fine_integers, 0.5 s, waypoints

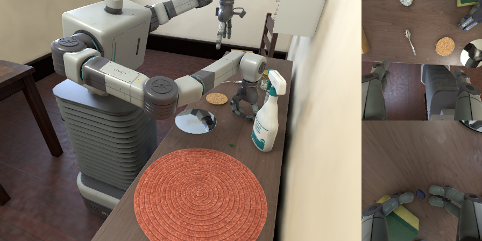R 659 44 -1, 1 0 -100, -88 48 0, 27, tips 0 -23 129, 12 21 130, -12 21 130. L 489 251 238, 0 0 -100, 0 -100 0, 126, tips 0 75 145, 12 -74 147, -12 -74 147. Camera 730 -813 600, -31 74 -60, 92 39 0
65918,4448,-91,-15970,26983,-1,2699,0,-2304,12938,1151,2105,13021,-1152,2105,13031,48854,25070,23783,-31413,-8,14,12610,0,7514,14545,1151,-7404,14656,-1152,-7404,14655

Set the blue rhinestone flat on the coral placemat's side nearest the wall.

65887,4420,-409,-16007,26994,5,1835,0,-1878,13004,1151,1578,13049,-1151,1578,13060,48936,25080,23743,-31405,-11,11,12610,0,7514,14545,1151,-7404,14656,-1152,-7404,14655
